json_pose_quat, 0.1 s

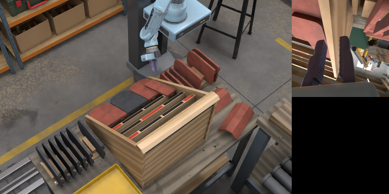R 328 -379 121, 71 -32 -63, 2 90 -43, 21. Base. Camera 1320 -1320 1723, -44 39 -81, 64 77 2
{"arm": {"position": [0.328, -0.379, 0.121], "rotation": [0.376, -0.074, 0.900, -0.207], "gripper": 0.021}, "base": [0.000, 0.000, 0.000]}

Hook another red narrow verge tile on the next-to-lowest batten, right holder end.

{"arm": {"position": [0.324, -0.363, 0.116], "rotation": [0.381, -0.044, 0.914, -0.132]}}
